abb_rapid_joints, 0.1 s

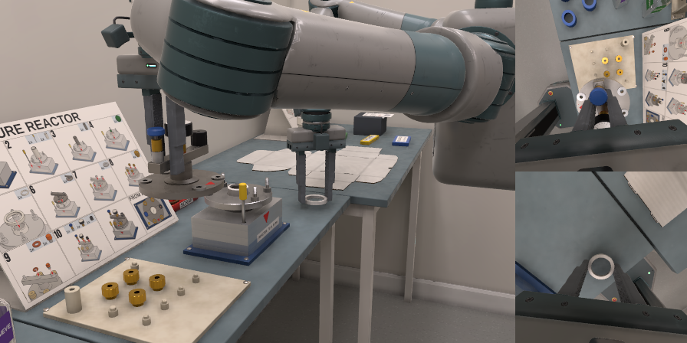R joints 109 22 -122 134 -95 60 -19, 406 -87 28, 0 0 -100, -79 -62 0, 55. L joints 106 68 -88 118 -77 102 -39, 486 393 216, 0 0 -100, 100 0 0, 22. Torso joints 630. Base. Camera 42 1028 414, 40 -88 -27, -91 -41 -2
T_ROB_R: MoveAbsJ [108.6,22.0,-122.4,134.2,-95.2,60.2,-19.4], vmax, fine, tool0;
T_ROB_R: g_MoveTo 55.4;
T_ROB_L: MoveAbsJ [106.1,68.4,-87.7,118.1,-76.8,102.3,-38.6], vmax, fine, tool0;
T_ROB_L: g_MoveTo 21.7;
Set_torso [630.0];
Set_base [0.0,0.0,0.0];

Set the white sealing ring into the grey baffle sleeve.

T_ROB_R: MoveAbsJ [115.2,22.0,-117.7,133.4,-84.2,61.8,-30.9], vmax, fine, tool0;
T_ROB_R: g_MoveTo 45.5;
T_ROB_L: MoveAbsJ [106.4,68.6,-87.3,117.8,-76.0,102.2,-38.9], vmax, fine, tool0;
T_ROB_L: g_MoveTo 0.3;
